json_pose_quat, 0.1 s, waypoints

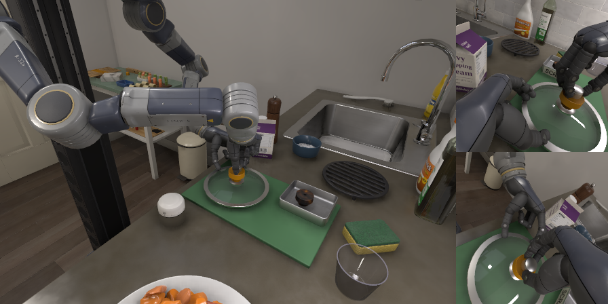R 516 88 85, 0 -1 -100, -41 91 -1, 18, tips 14 32 124, 24 64 125, 6 65 125, -10 40 62, -21 40 55. L 460 142 37, 57 -55 -61, -74 -67 -9, 60, tips 19 -11 125, 24 -85 126, 9 -87 124, -9 -40 65, -21 -39 59. Base. Camera 806 -384 461, -48 71 -52, 82 57 2
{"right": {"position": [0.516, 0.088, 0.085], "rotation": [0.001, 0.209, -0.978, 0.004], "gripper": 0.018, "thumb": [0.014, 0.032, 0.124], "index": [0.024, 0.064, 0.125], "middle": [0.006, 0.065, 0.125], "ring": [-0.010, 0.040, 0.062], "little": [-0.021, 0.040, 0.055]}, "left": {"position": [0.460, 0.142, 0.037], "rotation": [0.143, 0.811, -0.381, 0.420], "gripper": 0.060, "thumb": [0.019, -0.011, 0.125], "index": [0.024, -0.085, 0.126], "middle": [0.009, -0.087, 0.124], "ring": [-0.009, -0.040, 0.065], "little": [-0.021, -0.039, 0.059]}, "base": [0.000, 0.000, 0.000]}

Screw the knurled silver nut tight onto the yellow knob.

{"right": {"position": [0.516, 0.088, 0.084], "rotation": [0.002, 0.011, -1.000, 0.004], "gripper": 0.004, "thumb": [0.017, 0.046, 0.119], "index": [0.022, 0.054, 0.123], "middle": [0.006, 0.057, 0.122], "ring": [-0.010, 0.040, 0.060], "little": [-0.021, 0.040, 0.054]}, "left": {"position": [0.460, 0.142, 0.031], "rotation": [0.145, 0.815, -0.379, 0.414], "gripper": 0.062, "thumb": [0.015, -0.010, 0.125], "index": [0.024, -0.086, 0.126], "middle": [0.006, -0.086, 0.125], "ring": [-0.009, -0.040, 0.064]}}
